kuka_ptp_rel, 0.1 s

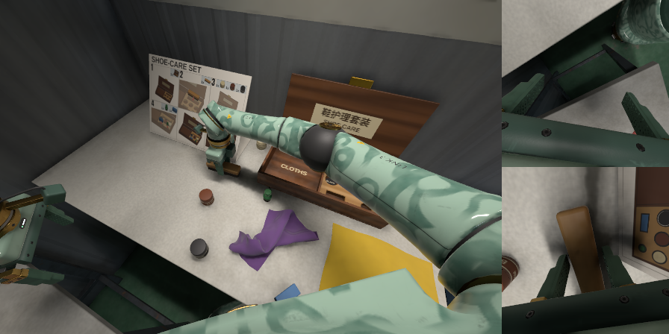R joints 76 -1 -82 48 -141 98 -39, 566 -7 829, 0 1 -100, 85 -52 -1, 47. L joints 98 85 -100 136 114 -100 3, 328 345 950, 0 0 -100, -98 -19 0, 110. Torso joints 319. Base. Head -12 52. Camera 147 -15 1348, 60 -13 -79, -21 -98 0

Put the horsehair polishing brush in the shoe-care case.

R: PTP_REL {A1 0.00, A2 0.05, A3 -0.03, A4 0.19, A5 -0.03, A6 0.06, A7 0.11}
R: GRIP(21.1)
